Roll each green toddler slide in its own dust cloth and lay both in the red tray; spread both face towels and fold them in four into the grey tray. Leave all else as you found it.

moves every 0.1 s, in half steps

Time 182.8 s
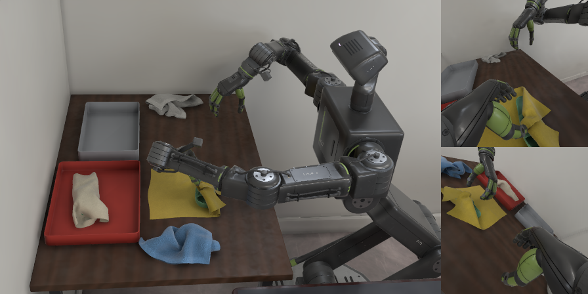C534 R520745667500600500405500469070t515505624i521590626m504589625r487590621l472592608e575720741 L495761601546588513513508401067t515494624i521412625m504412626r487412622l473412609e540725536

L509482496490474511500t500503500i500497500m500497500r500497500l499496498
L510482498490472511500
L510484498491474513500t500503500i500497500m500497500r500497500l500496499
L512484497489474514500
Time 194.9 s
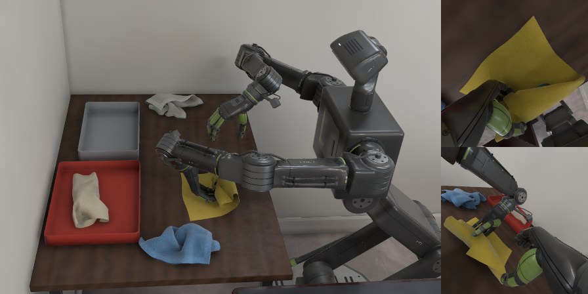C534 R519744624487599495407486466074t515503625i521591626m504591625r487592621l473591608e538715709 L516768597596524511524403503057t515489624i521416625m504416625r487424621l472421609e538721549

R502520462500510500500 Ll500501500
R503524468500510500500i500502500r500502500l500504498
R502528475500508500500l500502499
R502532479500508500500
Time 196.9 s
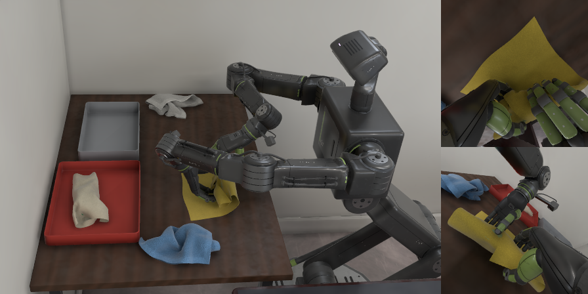C534 R518768614486599497403486479057t515512625i521584626m504584625r487582621l473583610e530726695 L516768597596524511524403503057t515488624i521417625m504416625r487424621l472421609e538721549

Rt500504500i500496500m500495500r500495500l500496500
Rt500505500r500495500l500496500
Ri500496500m500495500r500495500l500497500
Rt500504500i500495500m500495500r500495500l500497500
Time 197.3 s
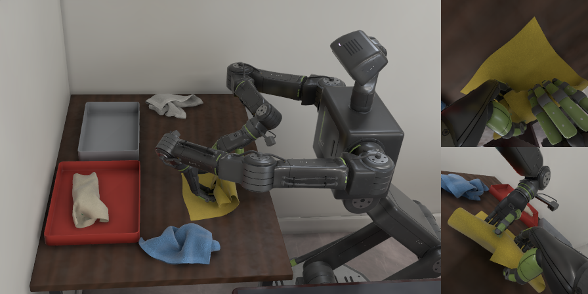C534 R518768614486599497403486479050t515515625i521580626m504579625r487578621l473581610e530726695 L516768597596524511524403503057t515489624i521417625m504416625r487424621l472421609e538721549

Rt500504500i500495500m500495500
Rt500504500i500495500m500495500r500495500
Rt500504500i500494500m500495500r500495500l500497500
Rt500504500i500494500m500495500r500495500
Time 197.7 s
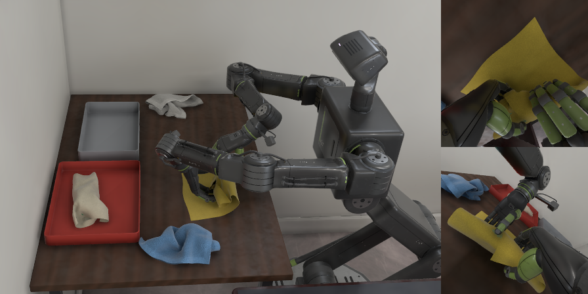C534 R518768614486599497403486479039t515519625i521574626m504573625r487572621l473578610e530726695 L516768597596524511524403503057t515489624i521417625m504416625r487424621l472421609e538721549

Rt500504500i500494500m500495500r500495500l500497500
Rt500505500i500494500m500495500r500495500l500497500
Rt500505500i500494500m500495500r500495500l500497500
Rt500505500i500494500m500495500r500495500l500496500
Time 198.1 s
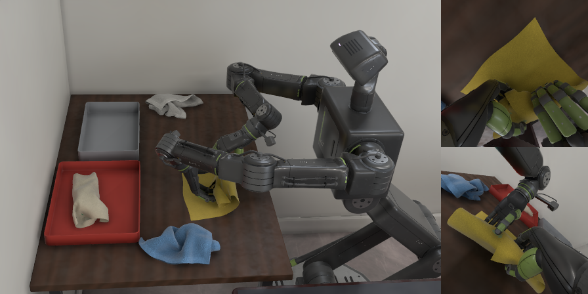C534 R518768614486599497403486479027t515525625i521566626m504566625r487566621l472574610e530726695 L516768597596524511524403503057t515489624i521417625m504416625r487424621l472421609e538721549

Rt500505500i500493500m500495500r500495500
Rt500506500i500493500m500495500r500495500l500496500
Rt500506500i500493500m500494500r500495500l500495500
Rt500508499i500491499m500494500r500495500l500495500
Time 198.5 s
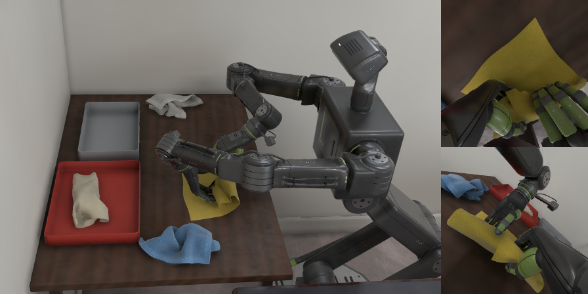C534 R518768614486599497403486479020t515526625i521562627m504561626r487560622l472570610e530726695 L516768597596524511524403503057t515488624i521417625m504416625r487424621l472421609e538721549

Rt500504499i500496499m500494500r500495500l500494500
Ri500496498m500493499r500495500l500494499
Rm500492498r500495500l500494499
Rt500509498i500494498m500497498r500494500l500491500
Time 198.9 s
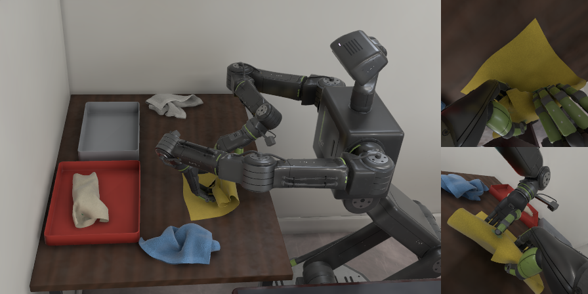C534 R518768614486599497403486479020t515524626i521560626m504557627r487554622l472562609e530726695 L516768597596524511524403503056t516488624i521417625m504416625r487424621l472421609e538721549

Rt500516497i500492498m500496498l500490500
Rt501523494i499489497m500495497
Rt501527493i499487496m501494497r501495498
hold
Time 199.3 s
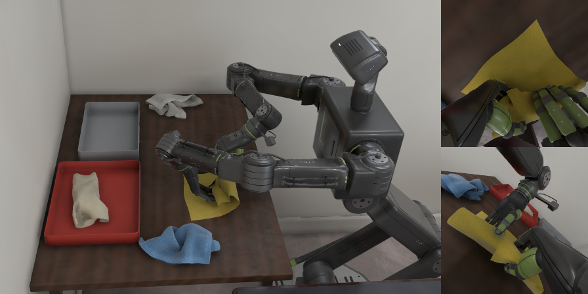C534 R518768614486599497403486479019t515523626i521559627m504556626r487552623l472551609e530726695 L516768597596524511524403503056t516488624i521418625m504416625r487424621l472421609e538721549

hold
Rm500493497 Lt500489499i499505500
Rt501527492 Lt500494500i500503500m500503500r500496501l500497500
Ri499486495 Lt499500500i500499500m500501500r500493501l501495500
Rl500499500 Lt500503500i500499500m500499500r500492500
Li500499500l500496500
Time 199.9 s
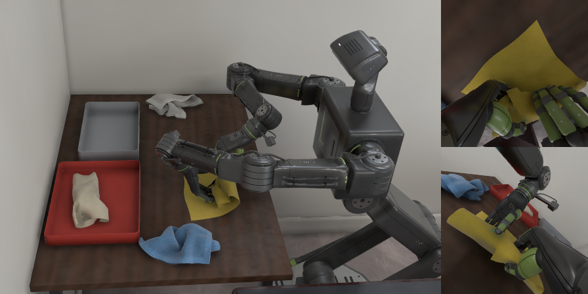C534 R518768614486599497403486479019t516524626i522559627m504556626r487552623l472551609e530726695 L516768597596524511524403503058t515489624i521417625m504416625r487418622l473417609e538721549

Lt500502500l499496500
Lt500503500i500497500m500498500r500496500l499495500
L502496499m500498500l500496500
Lt500505500i500495500m500495500r501495500l500496499
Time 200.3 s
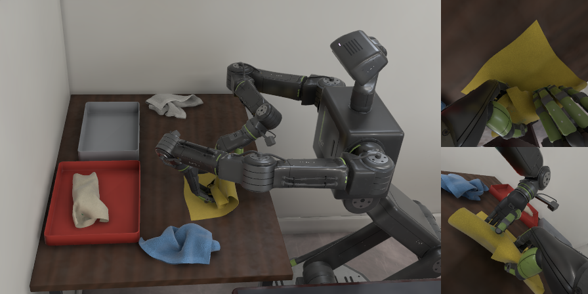C534 R518768614486599497403486479019t516524626i522559627m504556626r487552623l472550609e530726695 L516768597596524511524403503063t515492624i521414625m504414625r487413622l472411609e538721549

L502496499
L502494499499500503500t500505500i500495500m500495500r500495500l500495498e501488502
L500494500500500509500l500497499
L495492498500500513500t500505500i500495500m500495500r500495500l500496498
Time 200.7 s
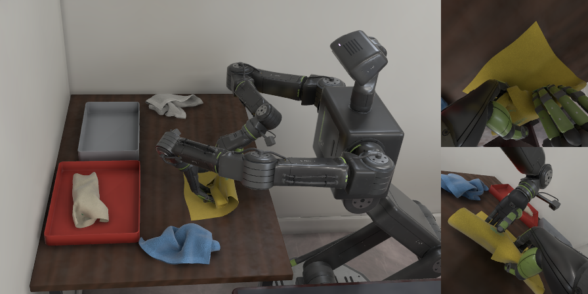C534 R518768614486599497403486479019t516524626i522559627m504556626r487552623l472550609e530726695 L516767597596527510527404503074t515498625i521409625m504408625r487408622l472407608e538718548

L489492496499500516500
L484490494498500519500t500505500i500495500m500495500r500495500l500495498
L482490495498500519500
L481488493498500519500t500504500i500496500m500496500r500496500l499494497
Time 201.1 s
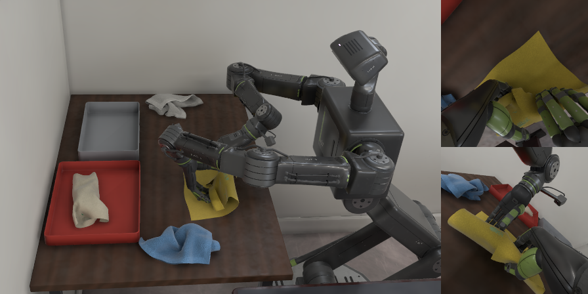C534 R518768614486599497403486479019t516524626i522560627m504556626r487552623l472550609e530726695 L513766596592538510538407504084t515503625i521403625m504404625r488403622l473405607e538714546

L485488491497500521500
L485482487498500525500t500502500m500498500r500498500
L486476478497500528500
L488472475496500530500t500501500i500499500m500499500r500499500l500496498
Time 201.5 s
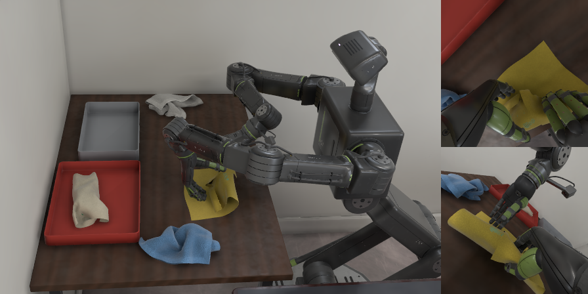C534 R518768614486599497403486479019t516524626i522560627m504556626r487552623l472550609e530726695 L508763593583555509555417506091t515506624i521400625m504400625r487400622l473404606e540708541

L493470475496500530500e521456460
L497472475498500529500t500501500i500499500m500499500r500499500
L504474474498500529500m500499500
L508474474497500528500t500501500i500499500m500498500r500499500l499497499
